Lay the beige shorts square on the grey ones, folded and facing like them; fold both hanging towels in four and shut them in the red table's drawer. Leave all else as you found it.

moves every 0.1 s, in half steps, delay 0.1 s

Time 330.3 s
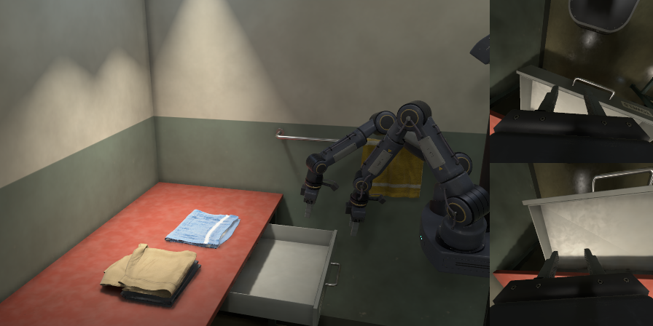C519 R561711703491598518471515405050e634619711 L603716678496598520486519403050e641593642

R480512458504500500500 L507484519494526490500
R487508470 L505488513496518493500
R494504482 L504492507500510496500
R500500493501500502500
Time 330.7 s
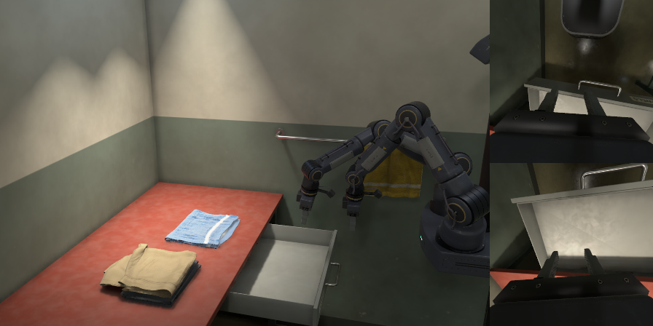C519 R557714696492598520471517406050e631624705 L604714681505598517473517405050e640594642

hold
R503498501
hold
B504501500
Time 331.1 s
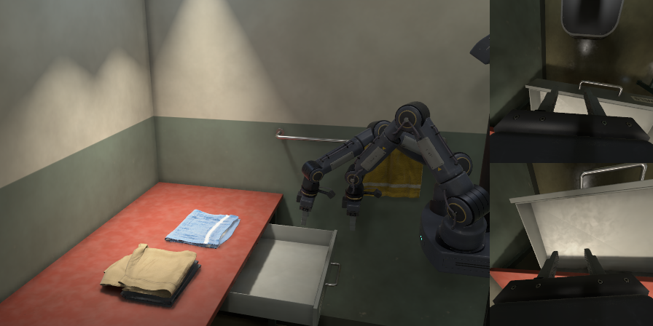C519 R557714696491597521471517406050e631624704 L604714682505598517473518405050e639594642

B510503500
B518505500
B525506500
B532508499
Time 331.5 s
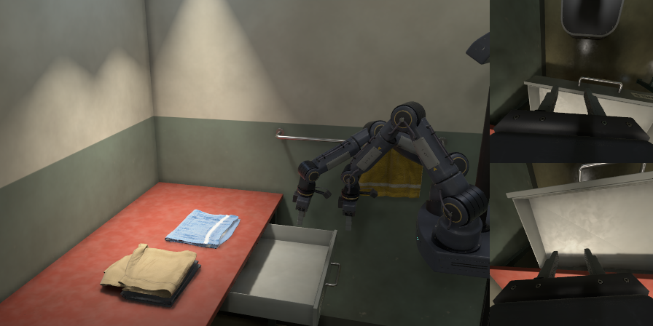C519 R550714696491597521471517406050e624624705 L597714682505598517473518405050e632594642

B539510499
L502500499 B544512500
B551514500
B555515499
